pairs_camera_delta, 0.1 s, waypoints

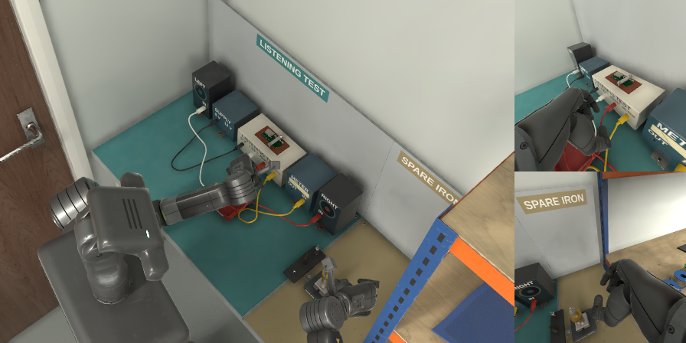R 224 260 1423, -6 -10 99, 100 0 6, 11, tips 17 29 106, 18 65 108, 6 44 75, -10 40 66, -22 39 59. L -3 10 1719, 35 31 88, 40 80 -44, 16, tips 17 -25 106, 17 -69 108, 6 -43 74, -10 -40 65, -21 -39 60. Base. Camera 2311, 5 -57 -82

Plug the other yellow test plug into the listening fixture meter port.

R: position x=+0 y=+0 z=+0 grip=+1 thumb thumb_x=+0 thumb_y=+0 thumb_z=+0 index index_x=-1 index_y=+0 index_z=-1 middle middle_x=+0 middle_y=+0 middle_z=+0 ring ring_x=+1 ring_y=+0 ring_z=+0 little little_x=+1 little_y=+0 little_z=-1 | L: position x=-47 y=-9 z=-58 rotation rx=-4.5 ry=+24.9 rz=+22.2 grip=+1 thumb thumb_x=+0 thumb_y=+0 thumb_z=+0 index index_x=+0 index_y=+0 index_z=+0 middle middle_x=+0 middle_y=+0 middle_z=+0 ring ring_x=+0 ring_y=+0 ring_z=+0 little little_x=+0 little_y=+0 little_z=+1 | base forward=+0 left=+0 turn_left=+0.0
